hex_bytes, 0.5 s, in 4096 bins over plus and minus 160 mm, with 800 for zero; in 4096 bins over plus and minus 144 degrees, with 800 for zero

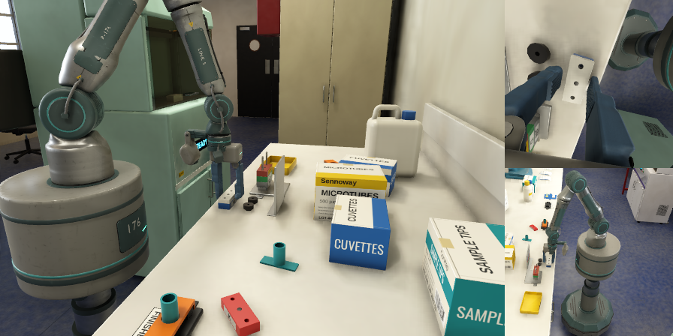R -92 369 939, 0 100 0, -96 0 26, 44. Camera 399, 0 30 95, 100 1 0

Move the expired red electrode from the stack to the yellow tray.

712788307800800800833
